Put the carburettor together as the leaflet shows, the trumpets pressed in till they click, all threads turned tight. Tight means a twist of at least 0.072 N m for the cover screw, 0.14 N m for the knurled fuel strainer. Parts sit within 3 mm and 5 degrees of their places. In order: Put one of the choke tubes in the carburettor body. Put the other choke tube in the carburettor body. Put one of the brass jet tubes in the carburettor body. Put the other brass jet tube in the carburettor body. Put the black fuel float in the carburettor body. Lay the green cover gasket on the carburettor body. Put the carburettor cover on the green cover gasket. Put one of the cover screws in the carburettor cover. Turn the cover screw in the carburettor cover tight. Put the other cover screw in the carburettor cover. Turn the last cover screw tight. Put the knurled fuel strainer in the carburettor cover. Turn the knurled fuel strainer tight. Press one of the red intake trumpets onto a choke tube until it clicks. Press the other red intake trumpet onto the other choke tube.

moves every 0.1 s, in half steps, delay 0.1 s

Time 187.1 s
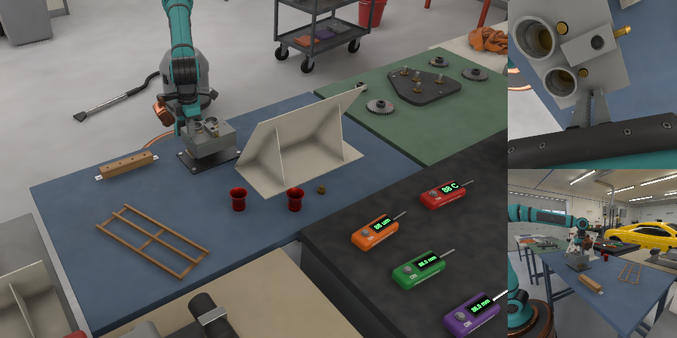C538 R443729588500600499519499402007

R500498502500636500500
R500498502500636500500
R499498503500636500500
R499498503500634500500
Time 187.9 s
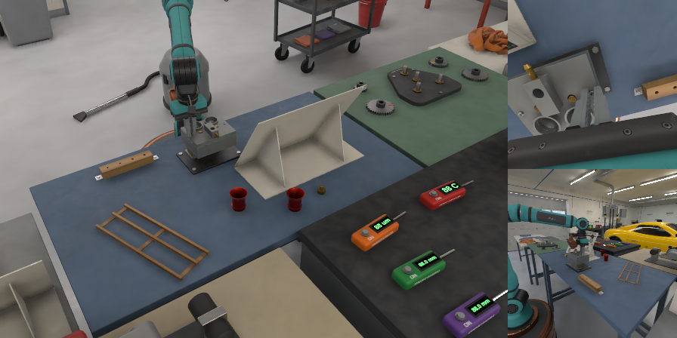C538 R443729588500600500409500459007

hold
hold
R499498502500456500510
R499498502500410500500
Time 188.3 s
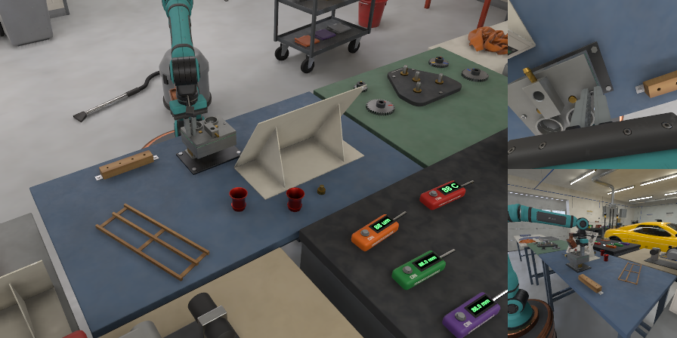C538 R443729588500600500410500456008

R499498502500376500500
R499498502500366500500
R500498503499364501500
R501498502498364501500
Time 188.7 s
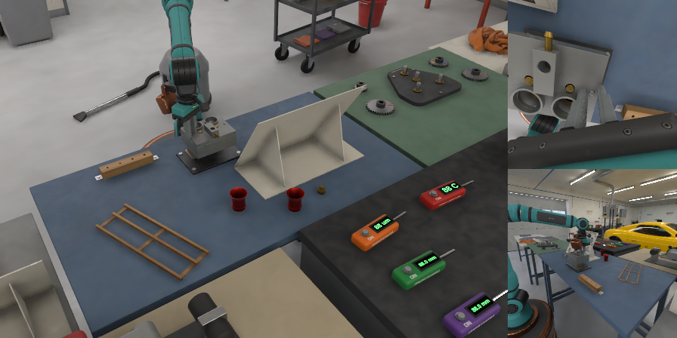C538 R443729588500600500464500407017

R501498502498364501500
R500498502500364500500
R500498502500362500500
R500498502500362500500
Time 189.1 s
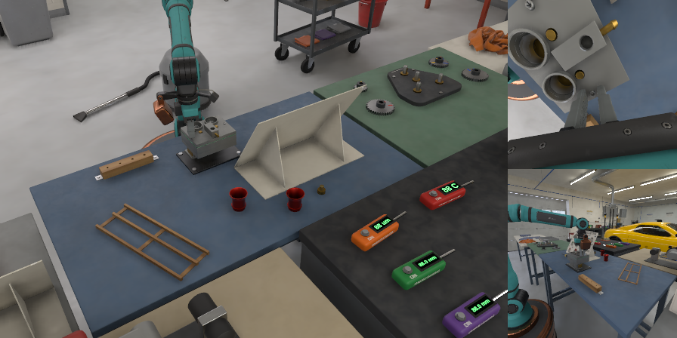C538 R443730588500600500542500409017

R499498502500362500500
R499498502500364500500
R500498503500364500500
R499498503499364498500
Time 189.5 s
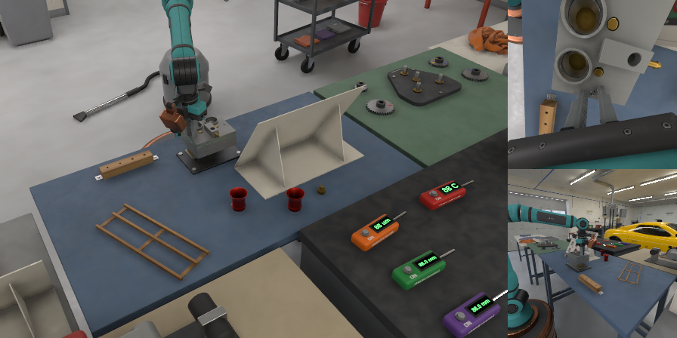C538 R443730588500600500595500468017

R499498503499364498500
R500498502500364498500
R500498502500364500500
R499498502500364500500
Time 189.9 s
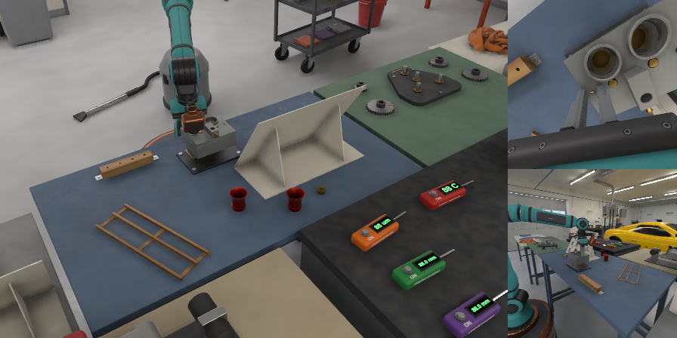C538 R443730588500600500589500545017

R499498502500362500500
R499498502500362500500
R500498503500364500500
R501498502500364500500
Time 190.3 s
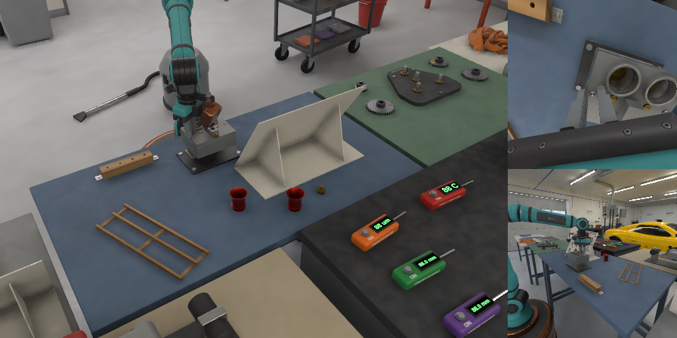C538 R443730588500600500529500596017

R501498502500364500500
R500498502502362500500
R500498502502364500500
R499498502500364500500
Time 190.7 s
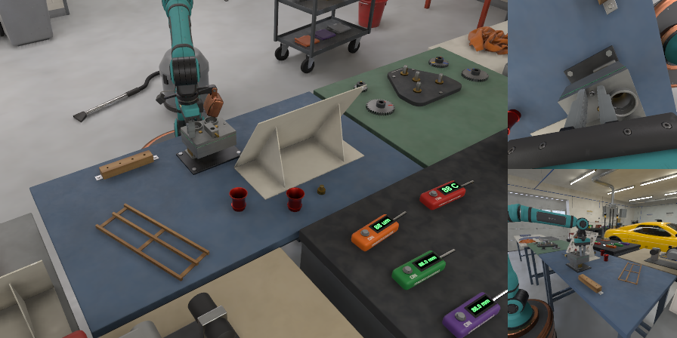C538 R443730588500600500452500587017

R499498502500364500500
R499496502500364500500
R498498501500384500500
R500498500500424500500
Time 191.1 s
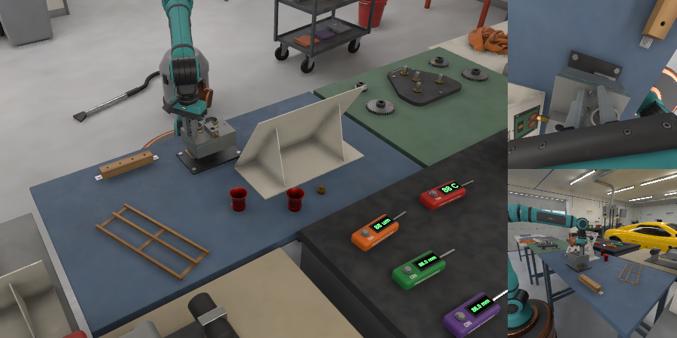C538 R443729588500600500404500529017

R501498502
hold
hold
hold
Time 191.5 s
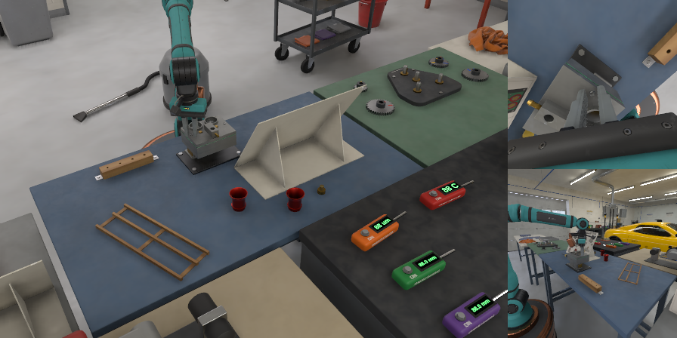C538 R443730588500600500401500513017

R500498502500546500483
R500498502500590500500
R500498502500624500500
R499498503500634500500
